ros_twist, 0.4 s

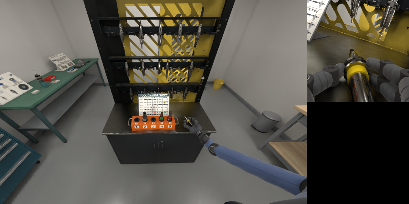R 810 -466 27, 98 14 -17, 17 -97 19, 32, tips 0 -31 176, 15 24 177, -15 24 178. Base. Camera 141 -21 841, 78 -10 -62, -13 -99 -1

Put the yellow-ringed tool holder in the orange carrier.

twist: {linear: {x: 0.001, y: -0.001, z: 0.029}, angular: {x: 0.00, y: 0.00, z: 0.00}}
gripper: {position: 0.017}
thumb: {thumb_x: 0.000, thumb_y: 0.010, thumb_z: -0.005}
index: {index_x: 0.000, index_y: -0.006, index_z: -0.001}
middle: {middle_x: 0.000, middle_y: -0.007, middle_z: -0.003}
cmd_vel: {linear: {x: 0.000, y: 0.000}, angular: {z: 0.000}}
